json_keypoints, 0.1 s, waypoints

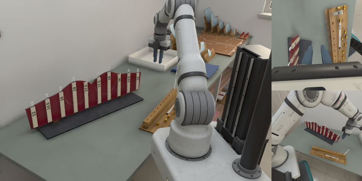R -38 -635 240, 1 0 -100, -67 74 -1, 22. Base. Camera 461 682 768, -25 -85 -46, -97 26 4
{"arm": {"points": [-38.5, -635.3, 360.0, -23.7, -650.9, 240.1, -51.6, -620.0, 239.8]}, "base": [0.0, 0.0, 0.000]}

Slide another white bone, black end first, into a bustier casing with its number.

{"arm": {"points": [-129.5, -647.3, 355.0, -113.6, -661.7, 235.1, -144.0, -633.3, 234.8]}, "base": [0.1, 0.0, 0.000]}
